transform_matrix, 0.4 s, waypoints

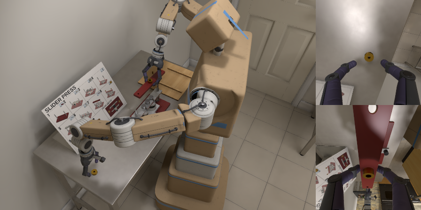R 342 -56 186, 13 44 -89, -96 28 0, 33, tips 0 -25 146, 0 25 146. L 474 444 42, 0 0 -100, 1 100 0, 59, tips 0 38 146, 0 -37 147. Base. Camera 3 922 1200, 19 -62 -76, -96 -29 0
right matrix: -0.247 -0.961 0.127 0.342 -0.856 0.278 0.436 -0.056 -0.454 -0.001 -0.891 0.186; gripper: 0.033; thumb: 0.000 -0.025 0.146; index: 0.000 0.025 0.146
left matrix: -1.000 0.014 0.003 0.474 0.014 1.000 0.000 0.444 -0.003 0.000 -1.000 0.042; gripper: 0.059; thumb: 0.000 0.038 0.146; index: 0.000 -0.037 0.147
base: 0.000 0.000 0.000

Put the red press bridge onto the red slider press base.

right matrix: -0.231 -0.967 0.103 0.336 -0.878 0.253 0.406 0.015 -0.419 0.004 -0.908 0.179; gripper: 0.019; thumb: 0.000 0.001 0.135; index: 0.000 -0.011 0.129
left matrix: -1.000 0.014 0.002 0.474 0.014 1.000 -0.001 0.445 -0.002 -0.001 -1.000 0.041; gripper: 0.060; index: 0.000 -0.038 0.147
